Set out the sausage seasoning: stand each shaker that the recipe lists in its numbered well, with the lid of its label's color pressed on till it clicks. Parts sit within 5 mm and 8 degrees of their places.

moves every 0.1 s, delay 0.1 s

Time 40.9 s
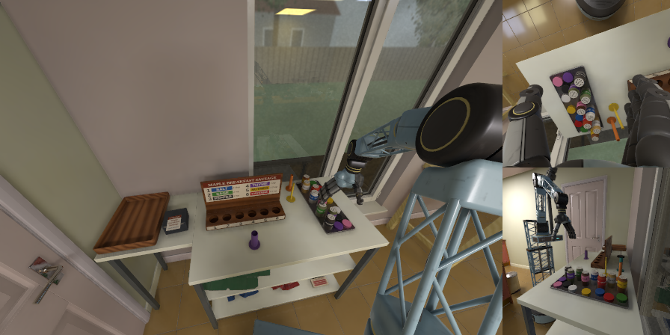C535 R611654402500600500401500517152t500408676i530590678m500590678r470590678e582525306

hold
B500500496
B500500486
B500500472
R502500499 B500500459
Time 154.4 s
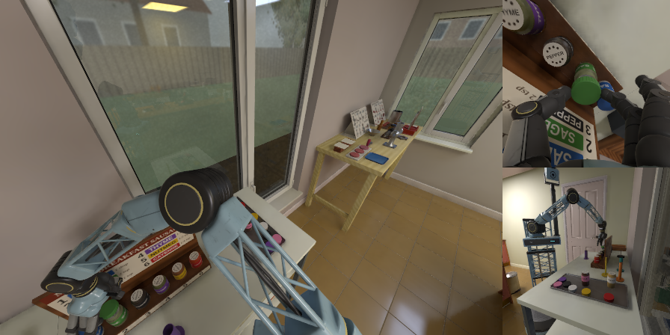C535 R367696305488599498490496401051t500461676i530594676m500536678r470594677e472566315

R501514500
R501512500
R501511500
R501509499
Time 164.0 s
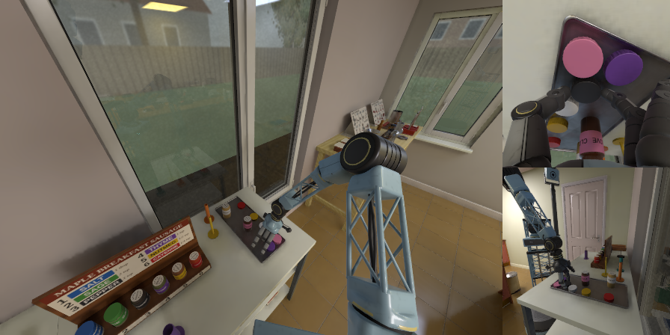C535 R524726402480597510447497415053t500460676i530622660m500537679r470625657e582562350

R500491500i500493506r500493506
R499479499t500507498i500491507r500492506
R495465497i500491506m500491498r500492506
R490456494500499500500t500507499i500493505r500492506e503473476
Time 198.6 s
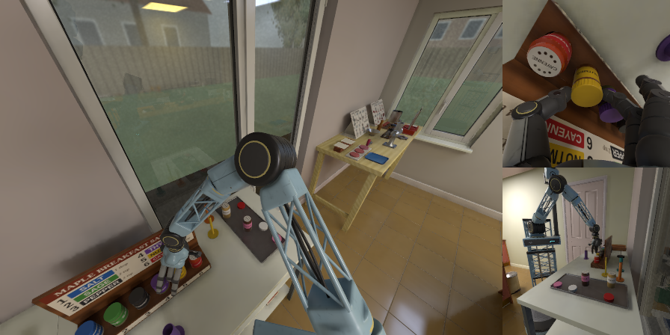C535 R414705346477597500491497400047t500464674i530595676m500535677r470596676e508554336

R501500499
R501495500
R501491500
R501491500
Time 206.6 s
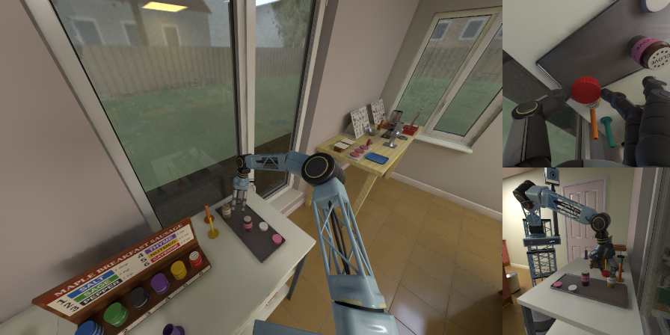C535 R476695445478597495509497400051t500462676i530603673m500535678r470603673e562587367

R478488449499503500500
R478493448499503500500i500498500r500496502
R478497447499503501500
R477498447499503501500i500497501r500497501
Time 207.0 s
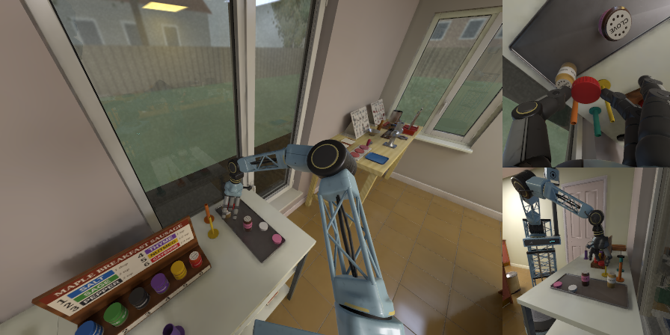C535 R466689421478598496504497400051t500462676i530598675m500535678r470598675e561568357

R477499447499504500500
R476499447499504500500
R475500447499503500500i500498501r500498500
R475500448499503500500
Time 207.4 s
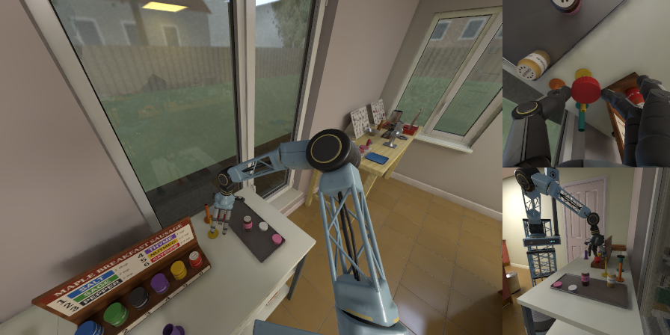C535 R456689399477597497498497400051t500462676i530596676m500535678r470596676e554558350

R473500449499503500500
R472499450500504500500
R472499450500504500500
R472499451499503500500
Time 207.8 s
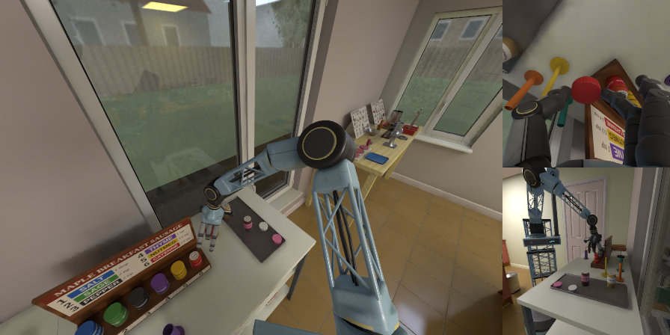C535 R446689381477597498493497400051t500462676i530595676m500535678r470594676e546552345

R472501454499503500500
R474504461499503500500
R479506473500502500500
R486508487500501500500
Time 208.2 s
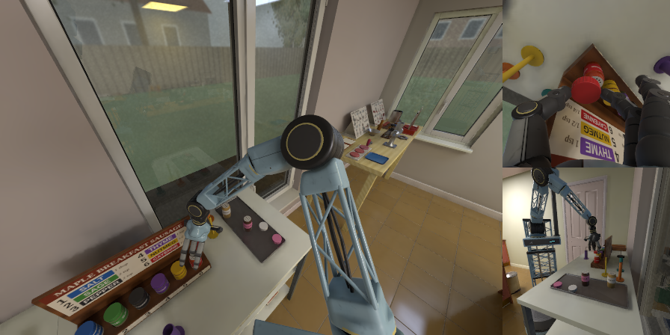C535 R434690362477597499488496401051t500462676i530595676m500535678r470594676e534546338

R494506496
hold
hold
hold
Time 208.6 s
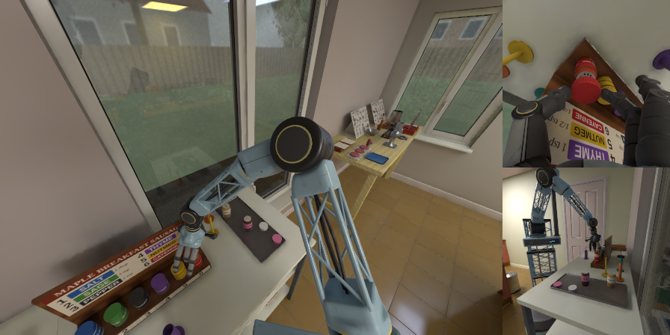C535 R431692358478597499487496401051t500462676i530595676m500535678r470594676e529547337

hold
R500508500
R500515499501500500500
R500519499
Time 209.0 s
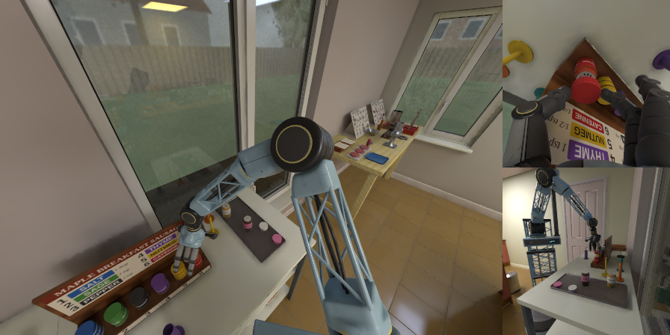C535 R430694358477597499488496401051t500462676i530595676m500535678r470594676e527548338

R500517499
R501514499
R501512500
R500511500
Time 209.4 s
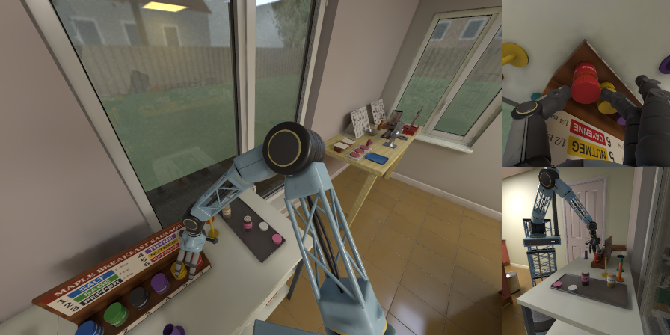C535 R431700358478597500487497401051t500462676i530595676m500535678r470594676e525550339

R500510500
hold
hold
hold
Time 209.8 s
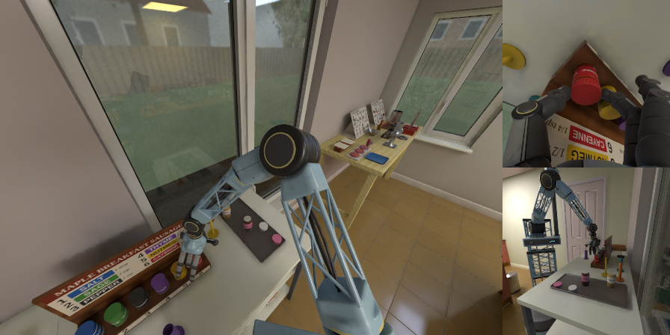C535 R430704358477597500487497401050t500462676i530595676m500535678r470594676e523552340

R500503500t500512497i500505498m500482496r500505498
R500504500t500521494i500506497m500470490r500506498
R500507500t500525492i500503498m500463487r500504499
R501509499i500499500m500463487r500499501
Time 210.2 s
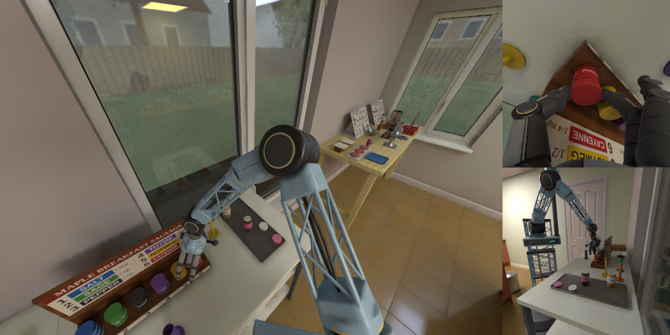C535 R430704358477597500487497401048t500463675i530599674m500535677r470599674e523552340

R501511499t500524493i500497501m500463487r500496502
R501513499i500497502m500462487
R500513499
R500513499
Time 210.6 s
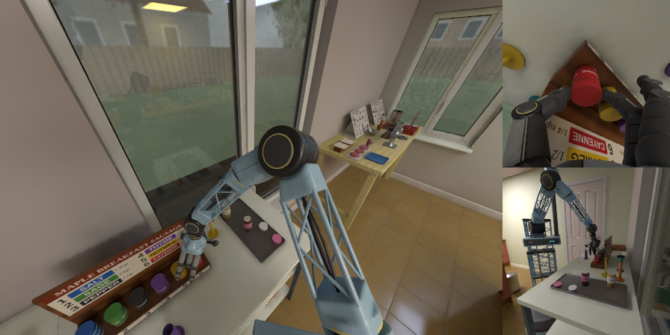C535 R430705359477597500487497401047t500464675i530596676m500534677r470596676e522553341

hold
hold
R501506499
R501500499
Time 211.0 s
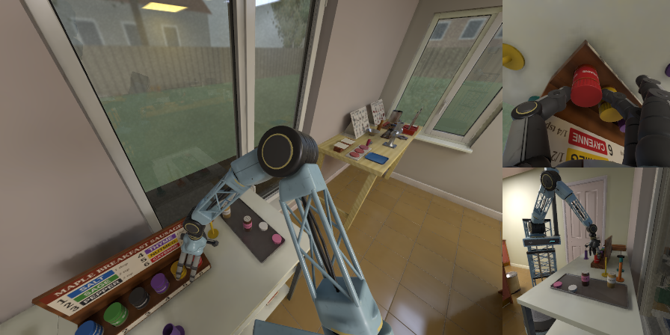C535 R430705359477597500488497401048t500463675i530595676m500534677r470596676e522553341

R500495500
R500491500
R500491500
hold
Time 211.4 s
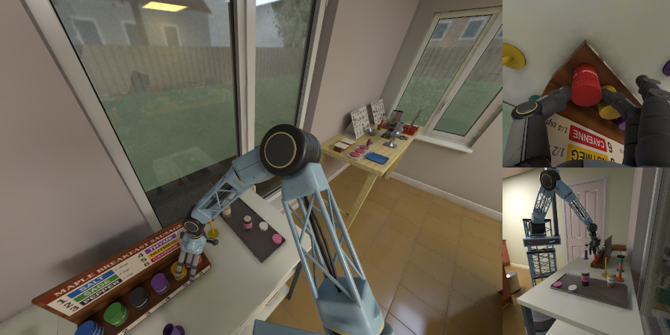C535 R430702358477597500487497401048t500463675i530595676m500534677r470596676e524551340

hold
hold
hold
R501505499t500519495i500499500m500471491r500499500
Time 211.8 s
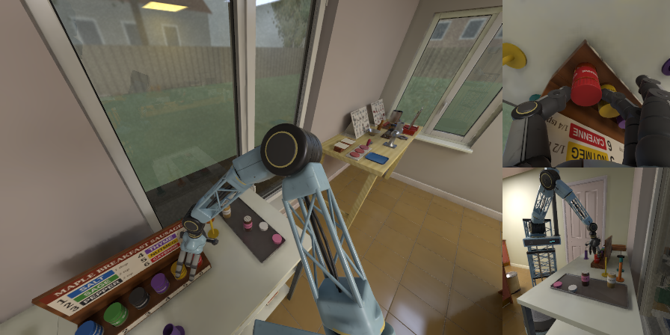C535 R431702358478597500487497401048t500463675i530595676m500534677r470596676e524551340

R500510500t500506499i500499500m500490498
R500509500t500499500i500501500m500500501r500501500
Ri500501500m500501500r500501500
Rt500499500
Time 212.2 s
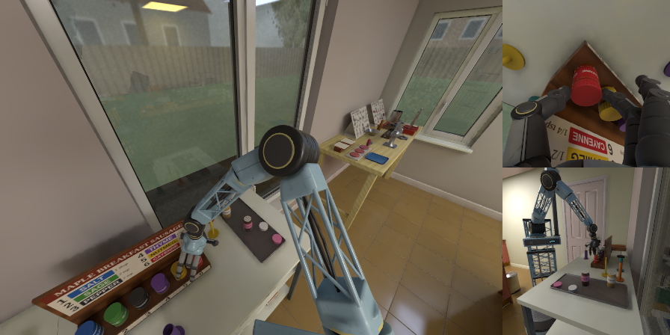C535 R431705358478597500487497401051t500462675i530596676m500536678r470596676e523552340

hold
Rt500497500m500502500
R500498500t500497500m500503500
R500491500t500497500
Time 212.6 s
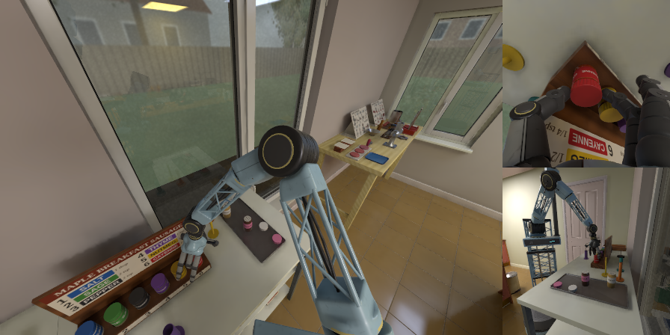C535 R431705358478597500487497401055t500459675i530596676m500538678r470596676e522553340

R501483500m500501500
R502475498i500514492m500501500r500514492
R506472493i500517490m500501500r500517490
R513474484i500517490r500520487
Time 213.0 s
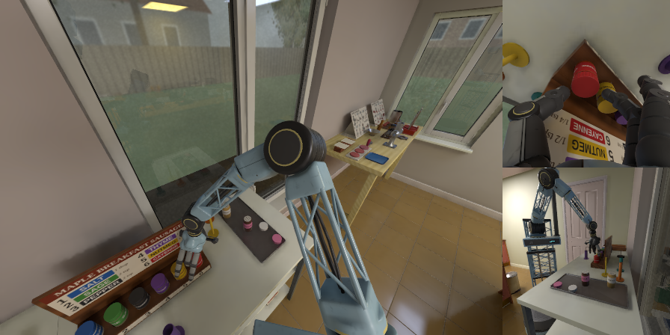C535 R431696357477597500487497401058t500458675i530606671m500539678r470606671e527547337

R521477476t500499501i500516489r500515489
R526479469i500513490r500512491
R527481468r500508494
R525484470i500504496m500501500
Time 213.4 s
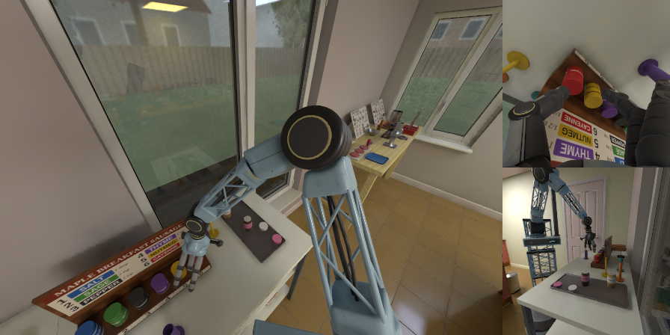C535 R441687346477597501487498401060t500457676i530621660m500540678r470623658e535536327

R522487475i500504496
R516491483r500500499
R509495489i500503497
R504498495r500501499
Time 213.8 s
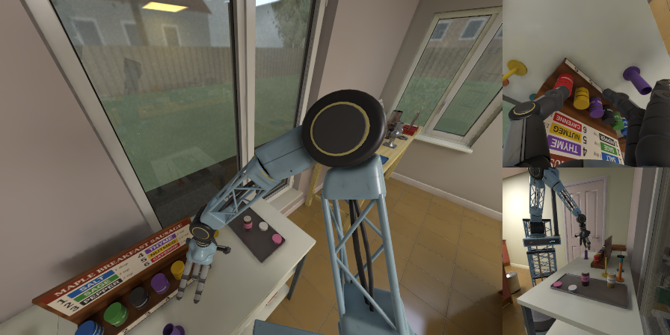C535 R448683338477597500487498401060t500457676i530621661m500540678r470623658e540530319

hold
Ri500503497
hold
Ri500503497
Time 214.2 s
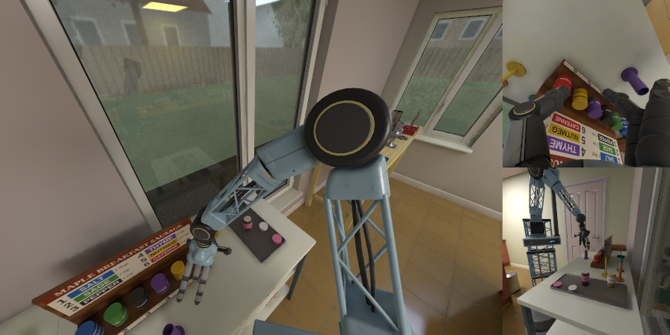C535 R448683337478597500487497401060t500457676i530619662m500540678r470625656e540530319

Ri500503497
Ri500506494
hold
hold
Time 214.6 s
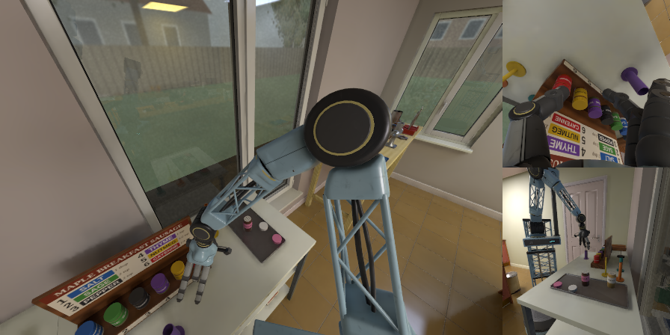C535 R448683337478597500487497401060t500457676i530618663m500540678r470625657e540530319

hold
hold
hold
hold
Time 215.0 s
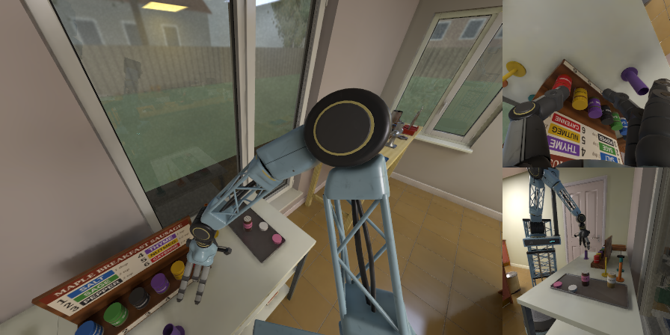C535 R448683337478597500487497401060t500457676i530619662m500540678r470625657e540530319

done
